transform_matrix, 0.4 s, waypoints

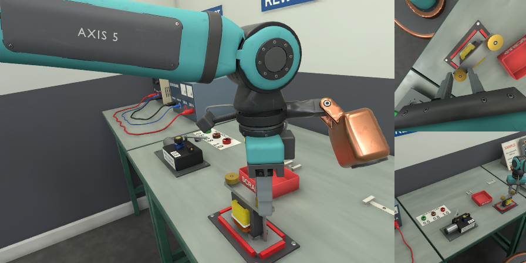R 416 -194 100, 0 0 -100, 75 66 0, 35. Camera 129 -408 357, 58 74 -34, 75 -65 -12
matrix: -0.659 0.752 -0.003 0.416 0.752 0.659 0.002 -0.194 0.004 -0.001 -1.000 0.100; gripper: 0.035

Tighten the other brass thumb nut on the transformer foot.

matrix: -0.988 -0.155 0.003 0.416 -0.155 0.988 0.004 -0.194 -0.004 0.003 -1.000 0.100
